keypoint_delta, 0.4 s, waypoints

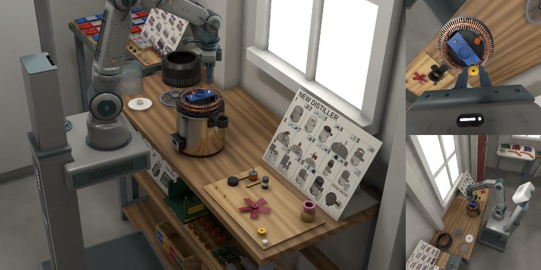R 27 1078 2045, 1 100 -1, 7 1 100, 25. Base. Camera 1363, 0 55 84, 100 0 0

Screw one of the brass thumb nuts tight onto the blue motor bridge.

R499511498500500515498499488 B500500500
